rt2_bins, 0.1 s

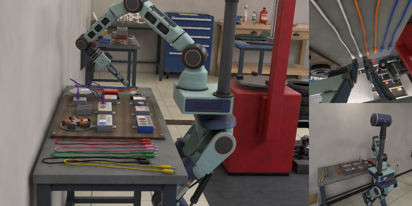R 331 -253 61, -73 0 -69, 0 -100 1, 18. Base. Camera 440 2002 548, -12 -96 -25, -99 11 5

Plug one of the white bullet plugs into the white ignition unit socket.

0 123 128 123 128 128 128 222 128 128 128
